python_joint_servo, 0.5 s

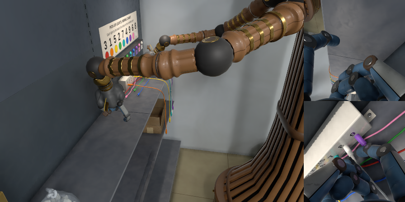R joints 55 55 -86 85 35 -58 -145, 881 -346 1026, 60 0 -80, -80 1 -60, 0, tips 0 27 137, 21 -2 177, 0 -24 93, -21 -2 177. L joints 52 79 -96 66 105 -75 -111, 794 375 1104, 0 -40 -92, 53 78 -34, 0, tips 0 -27 137, 54 0 179, 0 21 89, -55 0 179. Torso joints 553. Base. Camera 399 1190 1641, 24 -84 -48, -97 -24 -5
right.servo_j([0.952, 0.962, -1.500, 1.480, 0.612, -1.016, -2.525])
right.gripper.move(0.000)
right.move_thumb(0.000, 0.027, 0.137)
right.move_index(0.021, -0.002, 0.177)
right.move_middle(0.000, -0.024, 0.093)
right.move_ring(-0.021, -0.002, 0.177)
left.servo_j([0.899, 1.380, -1.670, 1.157, 1.838, -1.303, -1.935])
left.gripper.move(0.000)
left.move_thumb(0.000, -0.027, 0.137)
left.move_index(0.054, 0.000, 0.179)
left.move_middle(0.000, 0.021, 0.089)
left.move_ring(-0.055, 0.000, 0.179)
torso.move(0.553)
base.move(0.000, 0.000, 0.000)

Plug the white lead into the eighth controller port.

right.servo_j([0.950, 0.962, -1.500, 1.475, 0.613, -1.013, -2.526])
right.move_thumb(0.000, 0.034, 0.125)
right.move_index(0.017, -0.007, 0.179)
right.move_middle(0.000, -0.023, 0.104)
right.move_ring(-0.017, -0.003, 0.178)
left.servo_j([0.898, 1.380, -1.670, 1.155, 1.839, -1.304, -1.936])
left.move_thumb(0.000, -0.032, 0.128)
left.move_middle(0.000, 0.020, 0.092)
